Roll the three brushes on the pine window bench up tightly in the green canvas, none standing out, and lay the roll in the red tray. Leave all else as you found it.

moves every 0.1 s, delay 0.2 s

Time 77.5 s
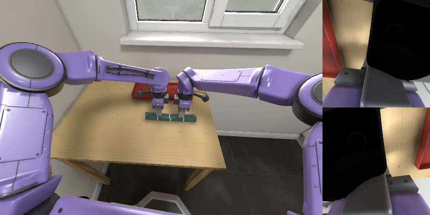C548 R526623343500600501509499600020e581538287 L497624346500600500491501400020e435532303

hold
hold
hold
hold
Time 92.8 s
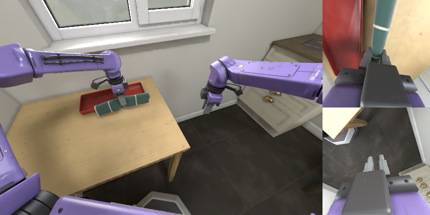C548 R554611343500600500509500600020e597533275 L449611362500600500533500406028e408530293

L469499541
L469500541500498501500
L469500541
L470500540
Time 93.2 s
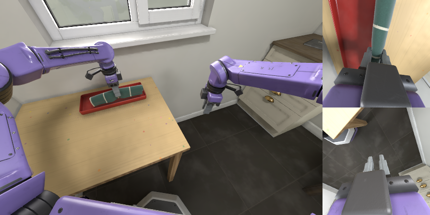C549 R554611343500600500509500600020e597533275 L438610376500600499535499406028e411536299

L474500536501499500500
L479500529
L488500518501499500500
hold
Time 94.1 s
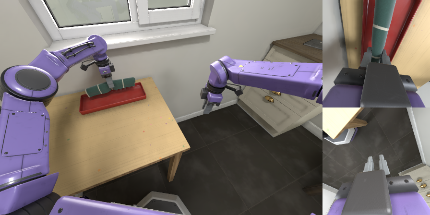C549 R554611343500600500509500600020e597533275 L428611391500600500536500407028e419548308

L500508500
L500518500
L500527499
L500530499
L501529497e494509501
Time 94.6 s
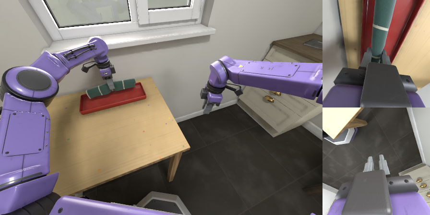C548 R554611343500600500509500600020e597533275 L427616391500600500536500407028e418549308

L502525494e492506500
L504518489
L506513485
L507509483
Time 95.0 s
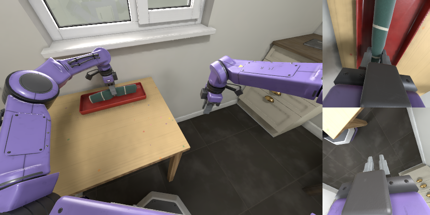C549 R554611343500600500509500600020e597533275 L428626388500600500536500407028e416551308

L507508484
L506508486
L504509490
L502507494
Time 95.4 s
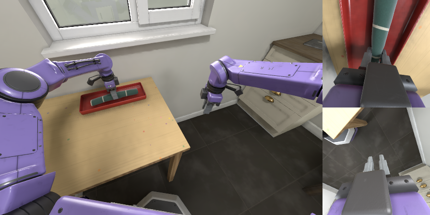C548 R554611343500600500509500600020e597533275 L430628384500600500536500407028e413548306

L501504497
L501502499500500500497
hold
hold
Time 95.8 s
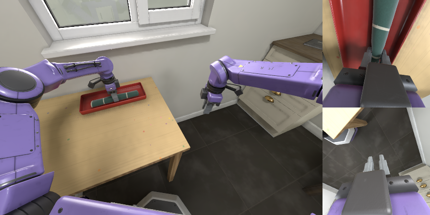C548 R554611343500600500509500600020e597533275 L431630382500600500536500407028e412547305

hold
hold
hold
L500500500500500500497
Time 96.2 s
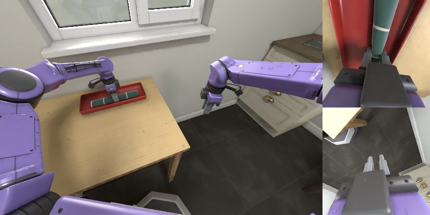C548 R554611343500600500509500600020e597533275 L431630382500600500537500407027e412547305

hold
hold
hold
hold
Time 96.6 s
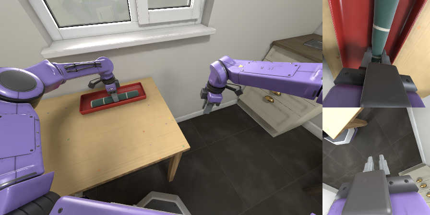C548 R554611343500600500509500600020e597533275 L431630382500600500537500407027e412547305

hold
L499500502500500500513
L498500504500500500525
L497500506
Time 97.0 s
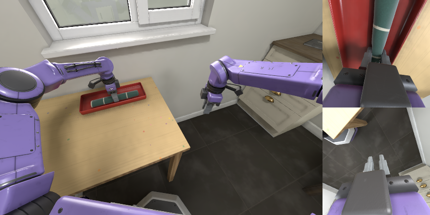C548 R554611343500600500509500600020e597533275 L431630382500600500537500407040e412548305

L497500507500500500512
L497500507
L497498506
L498487504
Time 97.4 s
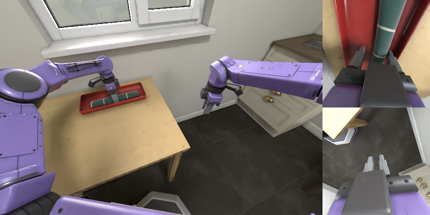C548 R554611343500600500509500600020e597533275 L430630385500600500537500407064e413549306

L499475502
L501464497
L503459492
L507455482
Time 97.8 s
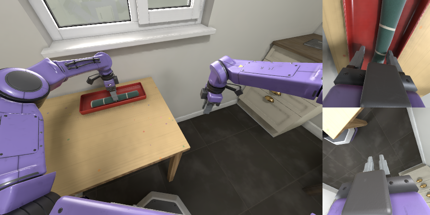C549 R554611343500600500509500600020e597533275 L430623385500600500536500407064e414547306

L511453473e487469476
L514452464e483467470
L516454459e484469468
L515462462
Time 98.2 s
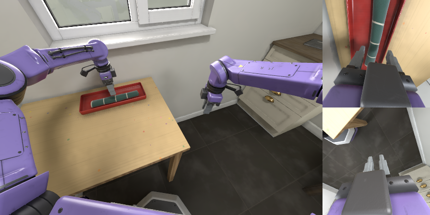C549 R554612343500600500509500600020e597533275 L433605375500600501537501407064e409536298

L512471470
L507483482
hold
hold
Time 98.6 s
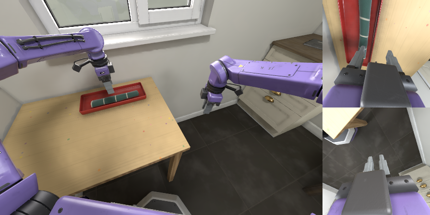C548 R554611343500600500509500600020e597533275 L437596366500600501537501407064e406528289

hold
hold
hold
hold
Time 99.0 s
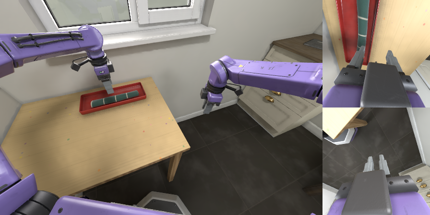C549 R554611343500600500509500600020e597533275 L437595366500600500537500407064e406528289

hold
hold
hold
hold
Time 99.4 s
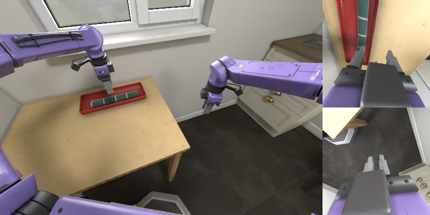C549 R554611343500600500509500600020e597533275 L437595366500600500537500407064e406528289

hold
hold
hold
hold
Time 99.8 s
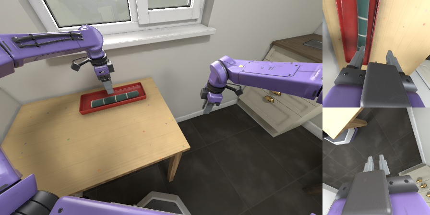C548 R554611343500600500509500600020e597533275 L437595366500600500537500407064e406528289

done
